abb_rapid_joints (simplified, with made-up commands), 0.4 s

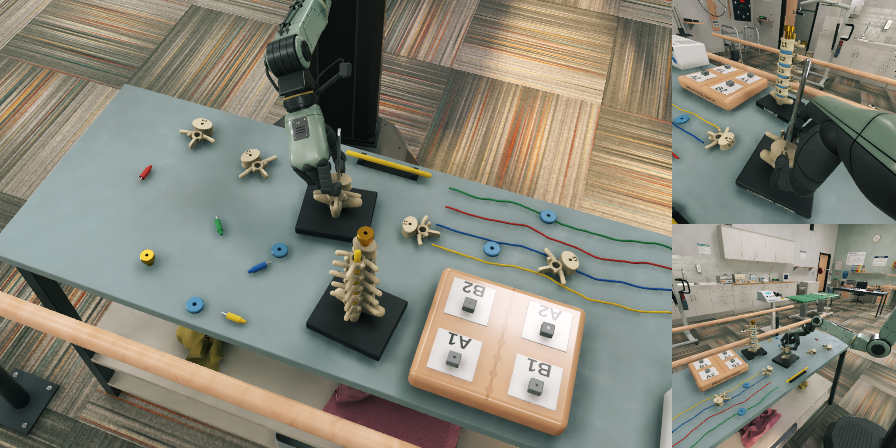R joints -1 6 99 24 -64 6, 628 133 97, 3 46 -89, 100 2 4, 15, tips 21 32 129, 23 79 131, 8 54 76, -14 52 67. Torso joints 702. Base. Camera 1452 271 1097, -58 -10 -81, -18 98 1
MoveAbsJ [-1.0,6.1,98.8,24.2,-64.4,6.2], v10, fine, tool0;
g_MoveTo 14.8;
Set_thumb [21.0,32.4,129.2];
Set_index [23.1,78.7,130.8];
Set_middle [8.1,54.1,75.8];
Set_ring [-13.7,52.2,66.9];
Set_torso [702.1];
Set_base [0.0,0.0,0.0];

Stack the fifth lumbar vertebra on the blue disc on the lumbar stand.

MoveAbsJ [-1.1,5.8,97.4,24.4,-62.7,5.5], v30, fine, tool0;
g_MoveTo 0.0;
Set_thumb [21.8,43.2,125.1];
Set_index [24.9,67.5,126.0];
Set_middle [8.2,53.7,76.0];
Set_ring [-13.6,52.2,66.8];
